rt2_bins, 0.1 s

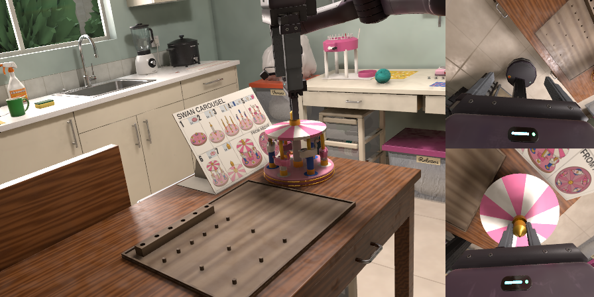R 487 -628 210, -1 0 -100, 21 -98 0, 27. L 444 159 479, 0 0 -100, 21 -98 0, 110. Base. Camera 399 797 586, 23 -92 -31, -97 -20 -13

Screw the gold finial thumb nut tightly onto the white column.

0 128 128 128 129 128 86 214 128 128 128 128 128 128 0 128 128 128
